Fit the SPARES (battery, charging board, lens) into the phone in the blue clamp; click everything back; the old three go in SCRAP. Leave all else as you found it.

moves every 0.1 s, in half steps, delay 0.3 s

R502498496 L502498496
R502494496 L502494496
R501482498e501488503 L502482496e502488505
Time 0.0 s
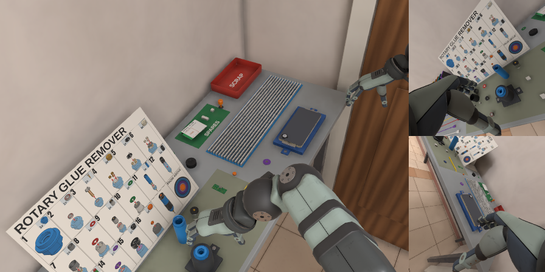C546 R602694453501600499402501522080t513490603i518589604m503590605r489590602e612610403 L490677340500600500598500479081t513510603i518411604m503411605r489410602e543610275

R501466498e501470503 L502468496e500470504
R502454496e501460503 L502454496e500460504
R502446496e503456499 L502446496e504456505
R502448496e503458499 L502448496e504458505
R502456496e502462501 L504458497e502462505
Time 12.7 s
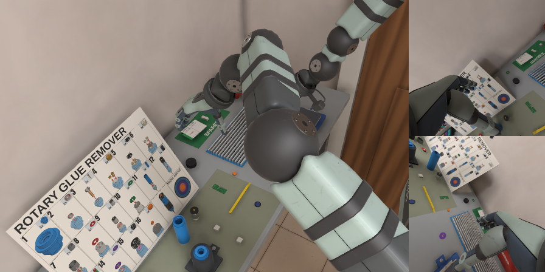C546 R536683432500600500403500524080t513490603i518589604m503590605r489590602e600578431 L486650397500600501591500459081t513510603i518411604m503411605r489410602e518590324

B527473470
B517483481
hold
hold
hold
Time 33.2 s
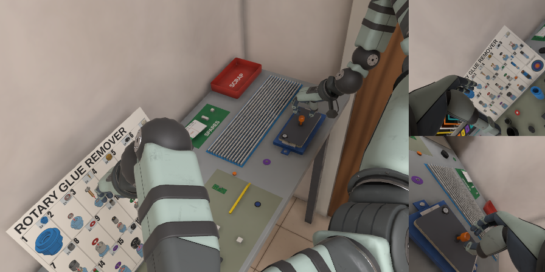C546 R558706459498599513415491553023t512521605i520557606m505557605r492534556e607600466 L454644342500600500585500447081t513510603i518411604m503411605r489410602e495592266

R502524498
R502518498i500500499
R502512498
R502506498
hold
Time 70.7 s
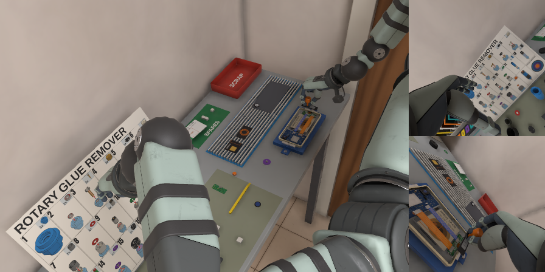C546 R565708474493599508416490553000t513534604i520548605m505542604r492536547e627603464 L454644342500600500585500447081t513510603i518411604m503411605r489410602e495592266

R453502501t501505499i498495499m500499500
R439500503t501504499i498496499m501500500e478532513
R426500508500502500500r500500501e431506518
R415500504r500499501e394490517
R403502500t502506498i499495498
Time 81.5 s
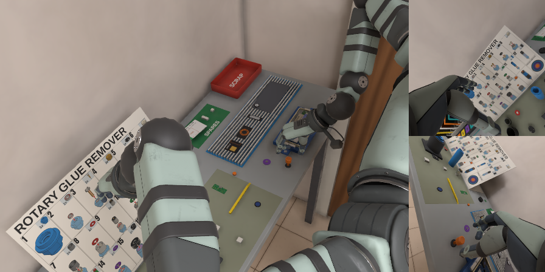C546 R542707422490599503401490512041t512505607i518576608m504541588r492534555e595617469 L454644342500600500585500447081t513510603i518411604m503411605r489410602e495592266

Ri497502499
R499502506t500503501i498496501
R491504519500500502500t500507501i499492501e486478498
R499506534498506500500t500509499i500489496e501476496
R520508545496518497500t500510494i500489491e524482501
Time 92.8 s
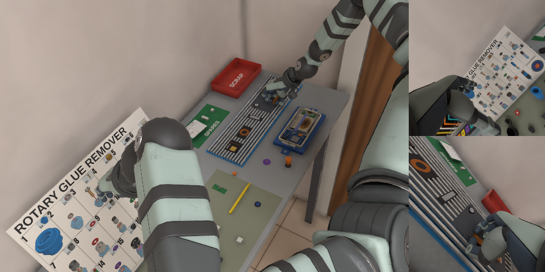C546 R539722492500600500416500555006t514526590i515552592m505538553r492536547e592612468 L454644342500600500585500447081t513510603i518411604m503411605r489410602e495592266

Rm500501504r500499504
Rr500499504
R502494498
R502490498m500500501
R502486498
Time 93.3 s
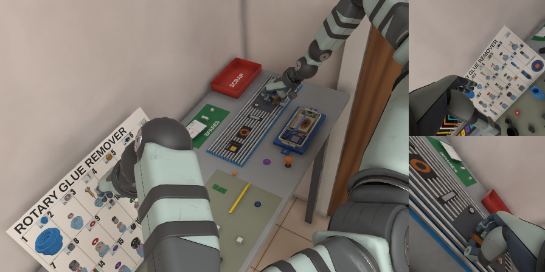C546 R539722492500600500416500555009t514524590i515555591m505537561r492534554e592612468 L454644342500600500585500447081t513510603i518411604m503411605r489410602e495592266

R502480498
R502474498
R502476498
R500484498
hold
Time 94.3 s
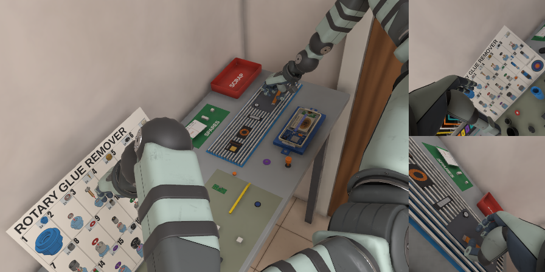C546 R539716492500600500416500555009t514524590i515555591m505537562r492534555e594607467 L454644342500600500585500447081t513510603i518411604m503411605r489410602e495592266

R525494423
R529498409t501505498i501494498m500500499r500500499
R532498406t500499500i500499500m500500501r500500501
R532498406t501500500i500499500r500500501
R528500419t501505498i501495498m500500499r500500499e504510503
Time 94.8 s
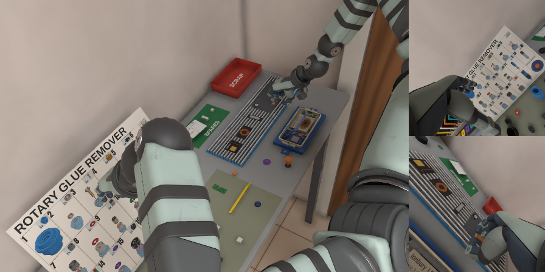C546 R544712477500600500416500554006t514526590i515553591m505537562r492534555e598602467 L454644342500600500585500447081t513510603i518411604m503411605r489410602e495592266

R521502436t500500501i500501501m500500501r499500500e503516505
R517506454t500502500i500498500m501500500r500500499
R510508471t499498502i499503502m500500501r500500501
R506510485
R503508492
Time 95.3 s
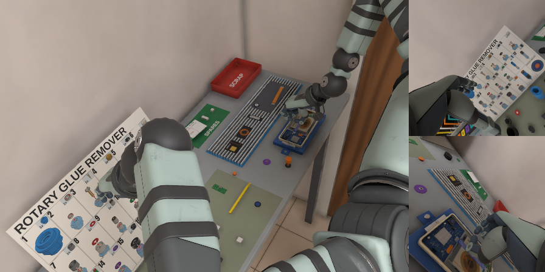C546 R551713455500600500416500554001t515529589i516549591m505536562r491534555e600603467 L454644342500600500585500447081t513510603i518411604m503411605r489410602e495593266

R502504498t500499500i500501500
hold
hold
hold
hold
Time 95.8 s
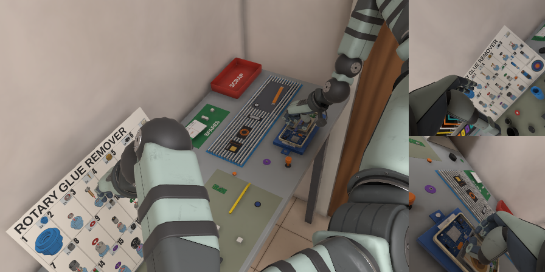C546 R552715453500600500416500554003t515528591i515551592m505536562r492534556e599606468 L454644342500600500585500447081t513510603i518411604m503411605r489410602e495592266

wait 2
R502508498
R504518499
R504520501
R502516500
R502512498
R502508498
R502506500
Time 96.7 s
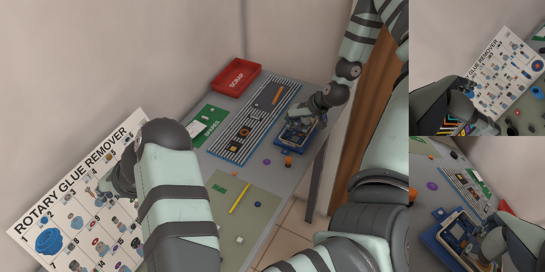C546 R552718453500600500416500554003t515528590i515551592m505536562r492534556e599609469 L454644342500600500585500447081t513510603i518411604m503411605r489410602e495592266

R502506500
R502506498
hold
hold
hold
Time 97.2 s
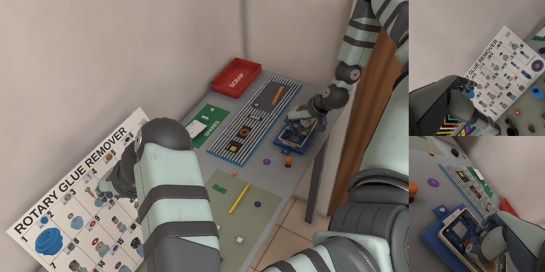C546 R552720453499600500416500554003t515528590i515551592m505536562r492534556e598612469 L454644342500600500585500447081t513510603i518411604m503411605r489410602e495592266

hold
Rt500503501i500497500
Rt500504500i501495500
hold
Rt500503500i500501500
Rt500501499i500497499
Rt500507496i501492495m500500498r500500498
Rt501512493i502486492m500500497
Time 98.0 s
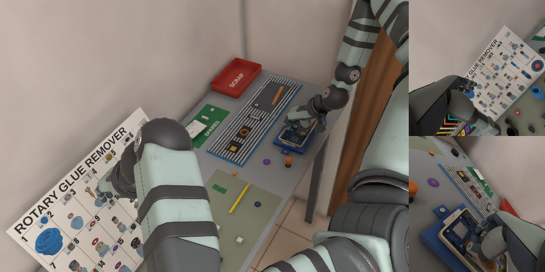C546 R551721453499600500416500554000t515531590i516549592m505536562r492534556e598612469 L454644342500600500585500447081t513510603i518411604m503411605r489410602e495592266

Rt501513492i503485490r500500497
Rt502513492m500500497
Ri502484490m500500497r500500498
Rr500500498
Rm500500497r500500498
hold
R504500499m500500498r500500498
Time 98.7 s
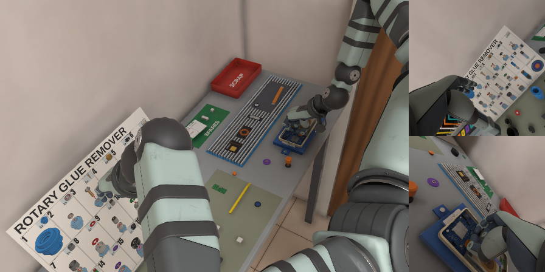C546 R552721453499600500416500554000t515532589i516549592m505536558r492534553e598612469 L454644342500600500585500447081t513510603i518411604m503411605r489410602e495592266

R504496499m500500498r500500498
R504492499
R504490499m500501498r500501498
R505486497
R505482497
R502482498t501510494i502489493r500501499
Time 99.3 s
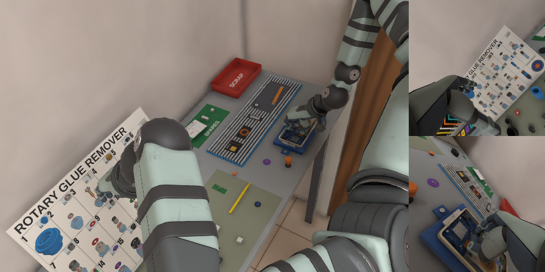C546 R551720453500600500416500554000t515532590i515549592m505537554r492534549e598612469 L454644342500600500585500447081t513510603i518411604m503411605r489410602e495593266

R500478500t500506496i501494496
R500482500r500501499
R502490500
Rt501506497
hold
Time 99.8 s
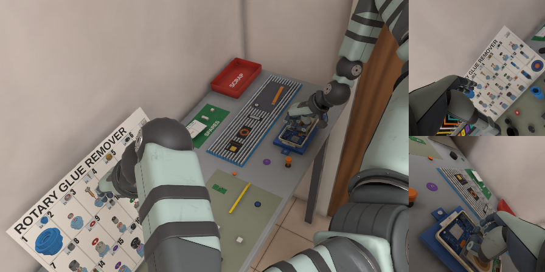C546 R552716453500600500416500554000t515532590i517548592m505537553r492535547e599608468 L454644342500600500585500447081t513510603i518411604m503411605r489410602e495592266

R502500498
R500492502
R497480508
R489474523
R480476544e497470490
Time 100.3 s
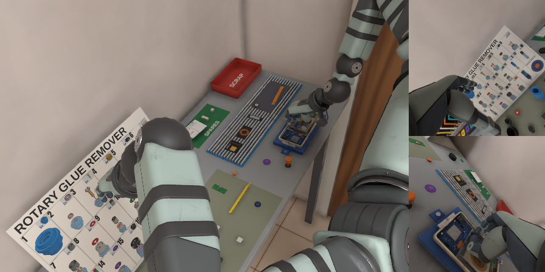C546 R552715453500600500416500554000t515531590i515548592m505537553r492536547e600606468 L454644342500600500585500447081t513510603i518411604m503411605r489410602e495592266

R471484564e495478493
R464492582
R461498591
R460500593
R461506591
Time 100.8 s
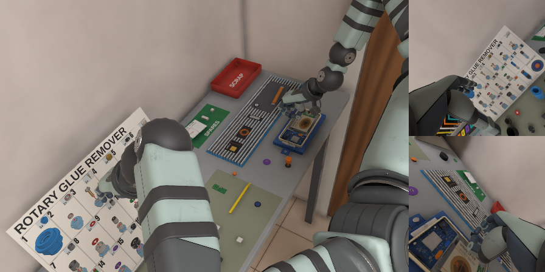C546 R547710462500600500416500554000t515531590i515548591m505537553r492536547e600600466 L454644342500600500585500447081t513510603i518411604m503411605r489410602e495592266

R461518587
R467528574502500500500
R478536551t501508496i501493496
R488536531t501507496i501494497
R496528514t501506497
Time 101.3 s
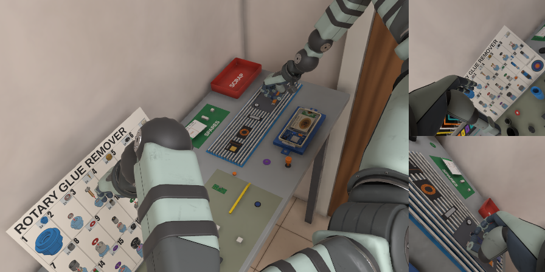C546 R537711485500600499416500554000t515531590i515548591m505537553r492536547e593603466 L454644342500600500585500447081t513510603i518411604m503411605r489410602e495592266

R501520504
R502512500t501507497i501493497
R500508498
R500508498
R502508500
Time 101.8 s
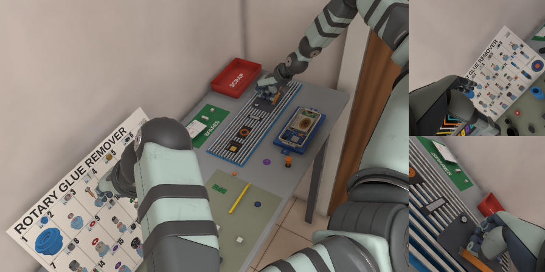C546 R532721496500600500416500554000t515531590i515548592m505537553r492536547e587612467 L454644342500600500585500447081t513510603i518411604m503411605r489410602e495592266

R502504500
Rt502509495i502492495
Rt502511494i502490494
Rt502512493i502489493
Rt502514492i502488492
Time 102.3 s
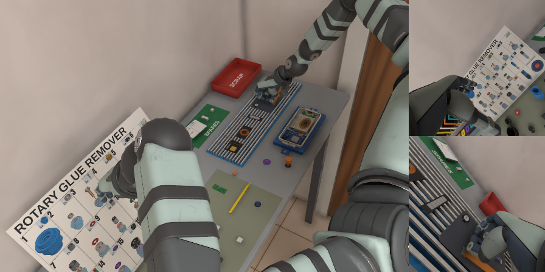C546 R532722496500600500416500554000t515531590i515547592m505537553r492536547e586614467 L454644342500600500585500447081t513510603i518411604m503411605r489410602e495592266

Rt502515491i502486491
Rt502516490
hold
R502500500500500500500
hold
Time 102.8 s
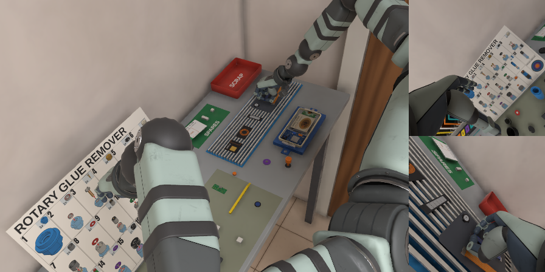C546 R532722496500600500416500554000t515531590i516547592m505537553r492536547e586614467 L454644342500600500585500447081t513510603i518411604m503411605r489410602e495592266

hold
hold
R502498498
hold
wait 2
Rt503515491
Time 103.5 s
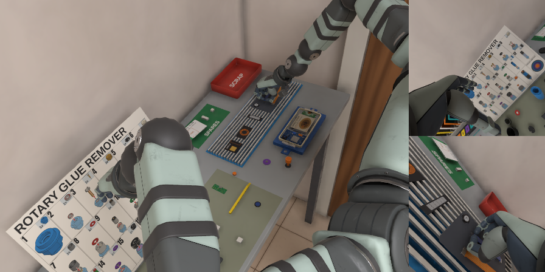C546 R532722496500600500416500554000t515532590i515547592m505537553r492536547e586614467 L454644342500600500585500447081t513510603i518411604m503411605r489410602e495592266

R502500498t501508496i501493496
R504502499t500499500i500499500
Ri500501500
Rt500499500
Rt500498500i500502500
Rt500498500i500502500
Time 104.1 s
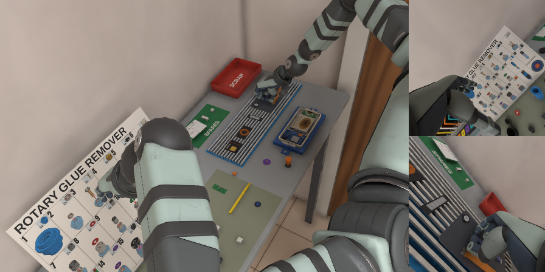C546 R532722496499600500416499554000t515531590i515547592m505537553r492536547e586614467 L454644342500600500585500447081t513510603i518411604m503411605r489410602e495592266

Rt500494500i499506500
Rt500496500i499506500
Ri499506500
hold
hold
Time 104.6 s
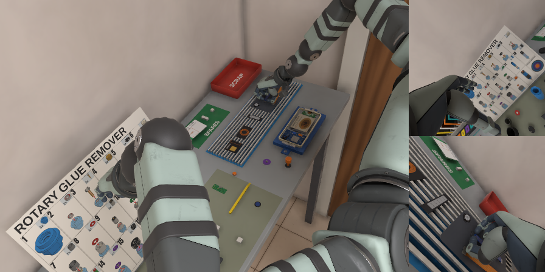C546 R532723496500600500416500554004t515527590i515551592m505537553r492536547e586614467 L454644342500600500585500447081t513510603i518411604m503411605r489410602e495592266

R502500498
R502498498i500500501
R502494498t500501500i500499501
R500490500
R500484500m500499503r500499502
R502478498t500499500i500499499m500499506r500498505
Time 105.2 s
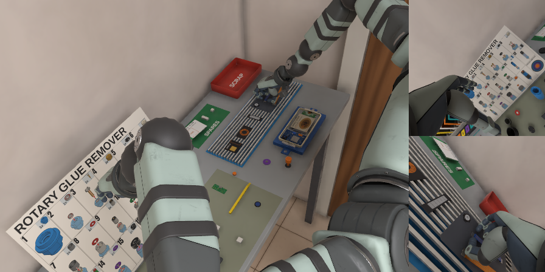C546 R532723496500600500416500554008t515526590i514556592m505537553r492536547e586614467 L454644342500600500585500447081t513510603i518411604m503411605r489410602e495592266

R503472496m500499506r500498507
R500476498m500500505
Ri500499500m500500504r500500504
hold
hold
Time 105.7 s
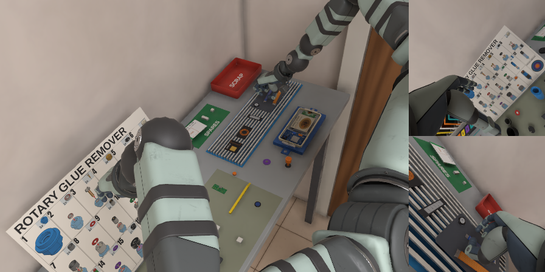C546 R532718496500600500416500554007t515526590i515554592m505536558r492534551e588610467 L454644342500600500585500447081t513510603i518411604m503411605r489410602e495592266

R502498498
Rt500497504i500504505m500500505
Rt500487512i499515512m499505520
Rt501475514i501527513m498524538
Rt501468509i503530507m500544538
Rt499477502i503519501m501549523
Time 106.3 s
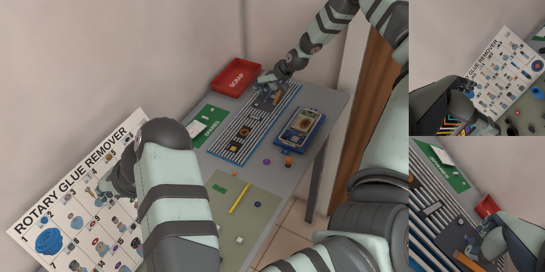C546 R532717496500600500416500554007t515525591i515554593m505536562r492534555e588609467 L454644342500600500585500447081t513510603i518411604m503411605r489410602e495592266

Rt497487498i505509498m501532506
Rm501516500
hold
hold
R501486494502496500500t500509502i500499500m500495500
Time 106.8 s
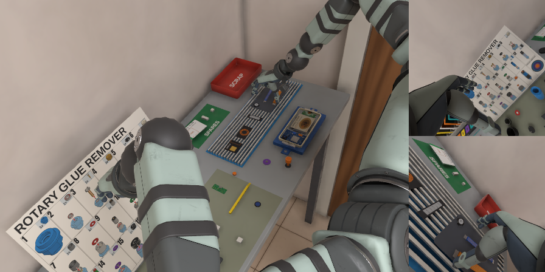C546 R532717496500600500416500554080t514492604i517587605m505584605r492534555e588609467 L454644342500600500585500447081t513510603i518411604m503411605r489410602e495592266

R502472486504490501500t500513502i500495500m500491500
R507466467504488501500t500515502i500493500m500488500
R510468445502488502500t500513500i501494499m500489500
R511478423502486502500t500510500m500489500
R513488409504486501500t500509500i500496499m500489500
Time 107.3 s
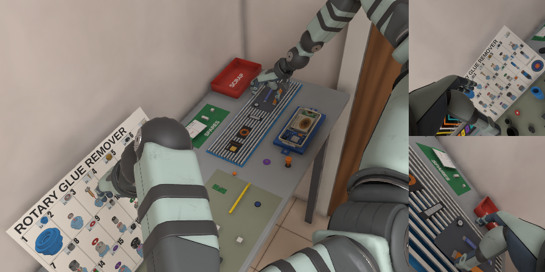C546 R532715495500600501415499552078t512494604i519583606m505586605r492534555e589607466 L454644342500600500585500447081t513510603i518411604m503411605r489410602e495592266

R514494403504488501500t500509500i500493500m500488500
R516498401504488503500t500510500i500490500m500488500
R516500401502486502500t500509500i500490500m500492500e502504502
R516500401502486500500t500503500i500490500m500495500e496508501
R516500401504488501500t500503500i500494500m500497500
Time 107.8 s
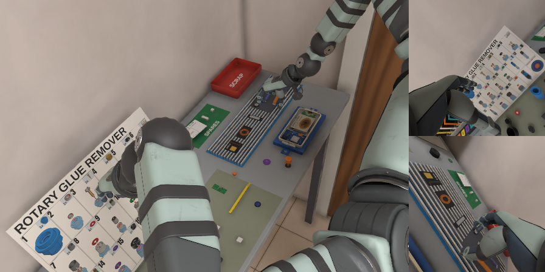C546 R535709474498600505408496540044t512513605i520573606m505567605r492534555e592599465 L454644342500600500585500447081t513510603i518411604m503411605r489410602e495592266

R516502401504488501500i500494500
R514500401502488502500t501507498i500497499m500496499
R516500405502488502500t500501500i500497500m500499500
R516500419504486501500
R513500435504486501500i500499500
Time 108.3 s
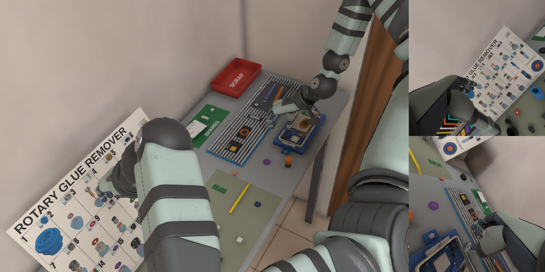C546 R539709447496600507404494528026t512521605i520560606m505558605r492534555e590602465 L454644342500600500585500447081t513510603i518411604m503411605r489410602e495592266

R509502451502488502500
R507502467502488502500
R507502481
R505502491
hold
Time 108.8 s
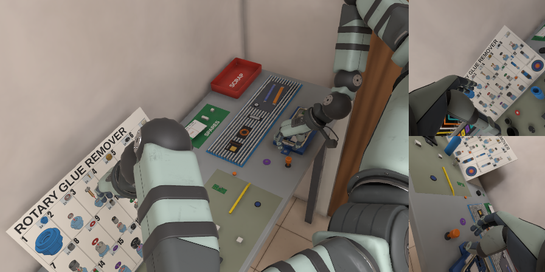C546 R542709427493599509402492516022t512522605i520557605m505557605r492534555e587613467 L454644342500600500585500447081t513510603i518411604m503411605r489410602e495592266

hold
R502500498
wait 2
R503506494
R503514490e503530505
R503518490
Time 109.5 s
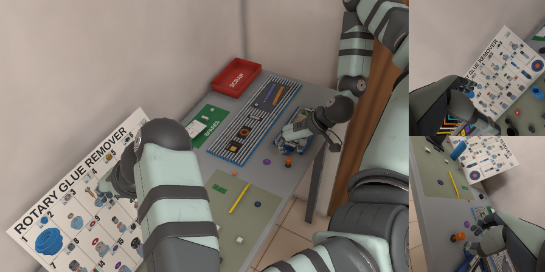C546 R543710424493599510401491513022t512522605i520557605m505557605r492534555e588618468 L454644342500600500585500447081t513510603i518411604m503411605r489410602e495592266

R505518493
R505522495
R503526496
R502528498
R502526498
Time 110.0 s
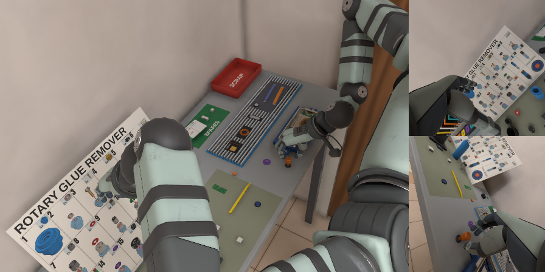C546 R543713423492599509401491513022t512522605i520557605m505557605r492534555e589625468 L454644342500600500585500447081t513510603i518411604m503411605r489410602e495592266

R502518498
R504512499502500500500
R504506499
hold
hold
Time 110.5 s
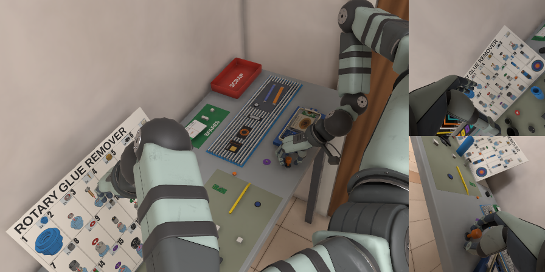C546 R543720422492599509401491513023t512522605i520557605m505557605r492534555e587632468 L454644342500600500585500447081t513510603i518411604m503411605r489410602e495592266

Rt501503500i500498500m500498500
Rt501506500i500495500m500495500
Rm500495500
Rt500506500i500495500m500495500
Rt500505500i500495500m500495500
Rt500505500i500495500m500495500
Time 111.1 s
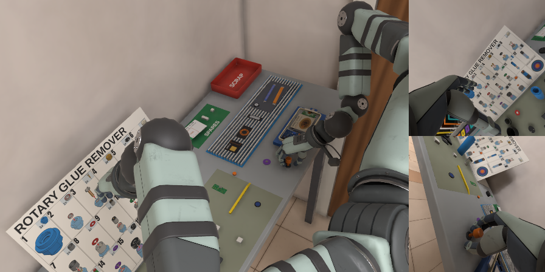C546 R543721422492599510401491513019t512524605i520555605m505555605r492534555e587633467 L454644342500600500585500447081t513510603i518411604m503411605r489410602e495592266

Rt500506500i500499500m500495500
Rt500506500m500494500
Rt500506500m500494500
Rt500503498i499496499m500499499
Rt501508496i499493498m500497497r500500499
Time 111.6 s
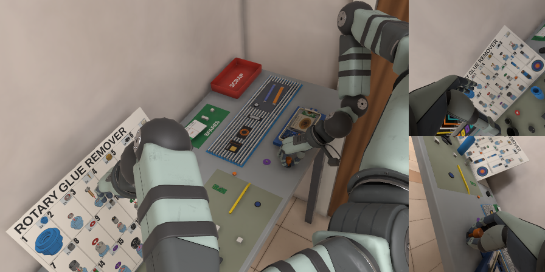C546 R543721422492599510401491513006t513531605i520550606m505548606r492534555e587633467 L454644342500600500585500447081t513510603i518411604m503411605r489410602e495592266

Rt501512494i499491497m500495496r500500497
Rt501509496i499493498m500496498
Rt501507497m500498499
R504492499r500500498
R502484498r500500498
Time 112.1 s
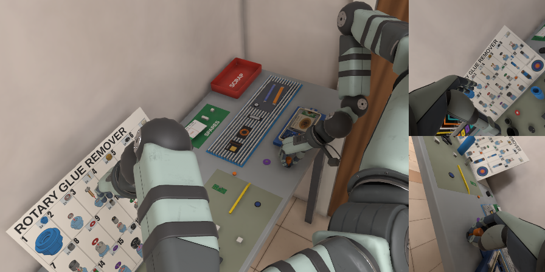C546 R543721422492599510401491512000t513536604i520549605m505544604r492534554e587633467 L454644342500600500585500447081t513510603i518411604m503411605r489410602e495592266

R502474498t501509497i498493498r500500498
R502462498t501510496i498491497m499496498r500500498
R509458509498508502500t501511496r500500498
R513458524498516502500t502511496r500501498
R519466549498518500500
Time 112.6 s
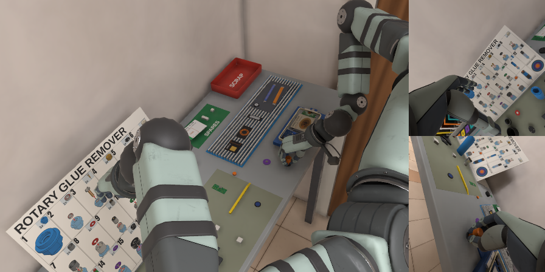C546 R542718422493599510401491512000t513536603i520549606m505544604r492534550e587631468 L453644342500600500585500447081t513510603i518411604m503411605r489410602e495592266

R528476573498518500500r500501499
R532486585498520500500
R534496586498520500500
R534500588500518502500i498491497r500501499
R532500585500518502500
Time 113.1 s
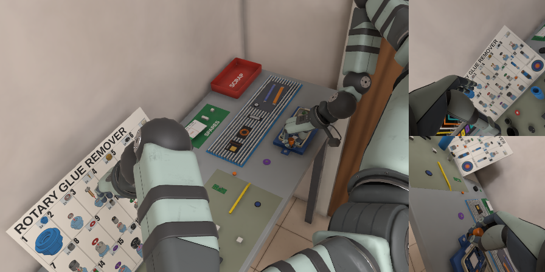C546 R546709433493599509404491525000t512536603i520549606m505543604r492535548e597615469 L454644342500600500585500447081t513510603i518411604m503411605r489410602e495592266

R526500572498518500500
R520500557498520500500
R514502540500520500500
R510506526500518500500
R508506513
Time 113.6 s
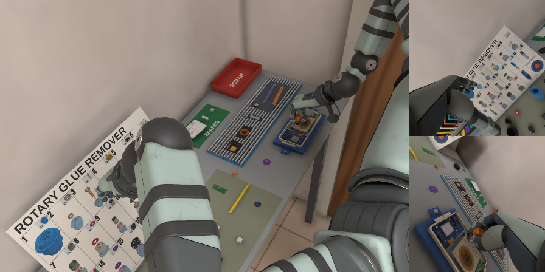C546 R554709456494599508410491542000t512536603i520548606m505543604r492536547e610605468 L454644342500600500585500447081t513510603i518411604m503411605r489410602e495592266

R503506505
hold
Rt504510496i498491496m500498499
hold
hold
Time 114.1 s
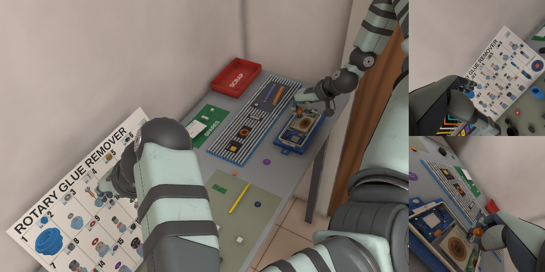C546 R557710463496600508416492553000t512536603i520548606m505543604r492536547e610604468 L454644342500600500585500447081t513510603i518411604m503411605r489410602e495592266

hold
R503510496498500502500
R505520497493502503500
R504520499t502506498i498492497m501501500
R502516498
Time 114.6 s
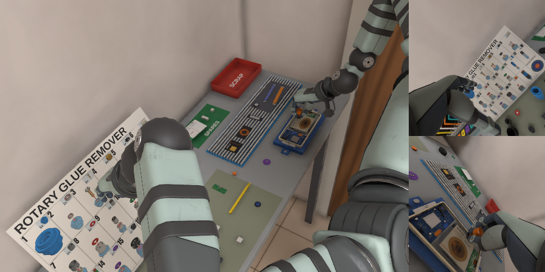C546 R557710463496600508416492553000t513536603i521548605m505543604r492536547e610604468 L454644342500600500585500447081t513510603i518411604m503411605r489410602e495592266

R502512498
R502510498e504514503
R500508498
R502508498
R504508499t503508497m500499500
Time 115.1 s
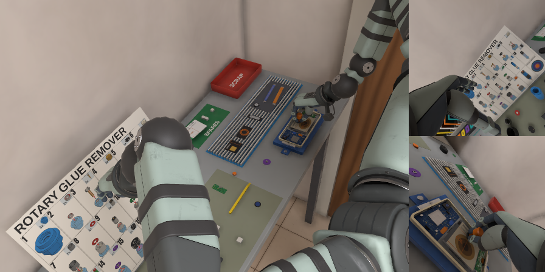C546 R557715462494600505416492554000t513536603i521548605m505544604r492536547e610609469 L454644342500600500585500447081t513510603i518411604m503411605r489410602e495592266

Rt503509497i497492497
Rt503511496i497491497m500498500
R504508499
hold
Rt504511496
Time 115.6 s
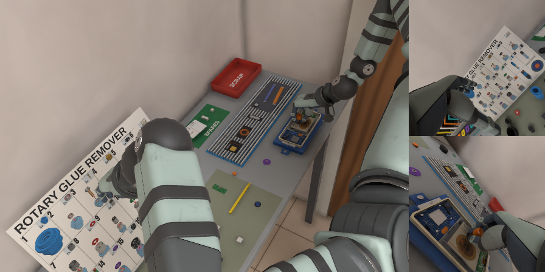C546 R556716462494600506416491554000t512536603i520548605m505544604r492536547e611611469 L454644342500600500585500447081t513510603i518411604m503411605r489410602e494592267

R504502499
R504476499
R502450498
R503454496
R505478497
R502492498
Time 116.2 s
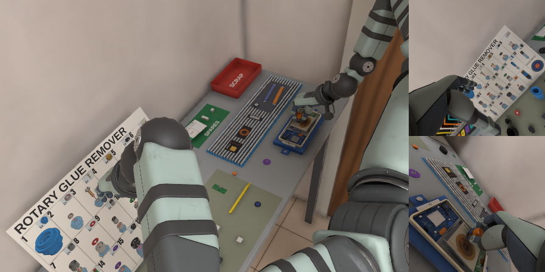C546 R556713462494600505416492554000t513536604i520548605m506544605r492536547e611609469 L454644343500600500585500447081t513510603i518411604m503411605r489410602e495592266

hold
hold
hold
hold
hold
